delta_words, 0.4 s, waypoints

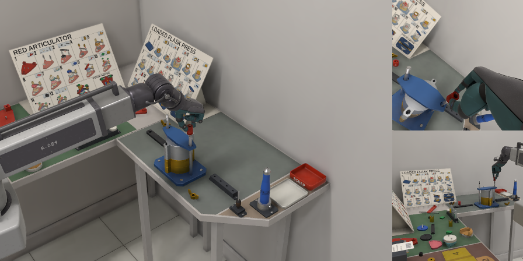R -32 968 1404, 2 100 4, 79 -4 61, 0, tips 16 34 122, 16 64 123, 7 33 70, -8 29 64, -17 31 56. Base. Camera 2029, -1 57 82, 100 1 0

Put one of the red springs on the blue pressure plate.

R left 1 down 10 near 1t501511497i501490498m500500500r500500499l501500501 B500500500
